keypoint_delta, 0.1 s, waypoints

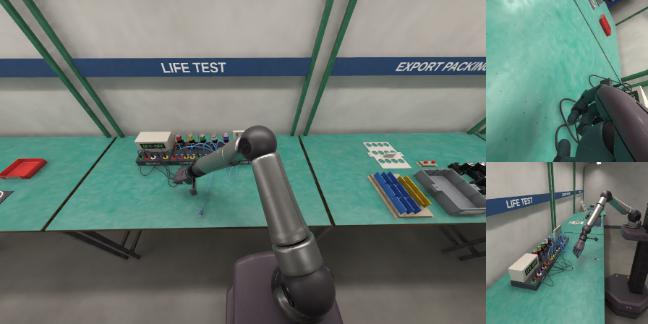R -305 721 497, -7 95 31, -100 -6 -2, 12, tips 17 28 107, 17 66 108, 6 44 74, -10 40 66, -21 39 59. Base. Camera 782, 0 74 67, 100 0 0

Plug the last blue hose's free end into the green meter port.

R522512487506511444497511443t501500500i500500500m500500500r500501500l501500500 B500500500
